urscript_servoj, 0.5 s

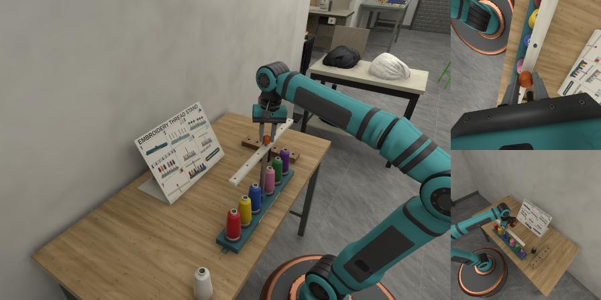R joints 21 -23 107 0 96 45, 391 -126 325, 0 0 -100, 91 41 0, 27. Base. Camera 127 733 883, 37 -74 -57, -89 -45 1
servoj([0.3646, -0.3964, 1.8597, 0.0000, 1.6772, 0.7847])
rq_move(192)
set_base([0.000, 0.000, 0.0000])

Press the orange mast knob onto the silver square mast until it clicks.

servoj([0.3647, -0.4001, 1.8843, -0.0001, 1.6559, 0.7847])
rq_move(254)
set_base([0.000, 0.000, 0.0001])
